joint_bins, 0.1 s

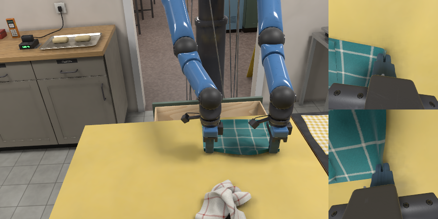R joints -12 42 45 0 -88 -75, 643 -98 817, -4 0 -100, 100 -7 -4, 3. L joints -8 46 36 0 -84 94, 662 131 816, -4 0 -100, 100 -7 -4, 3. Torso joints 680. Base. Camera 1492 -210 1547, -84 -4 -54, -1 100 -7

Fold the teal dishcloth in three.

128 122 141 128 122 128 5 128 120 146 128 120 128 6 128 128 128 128
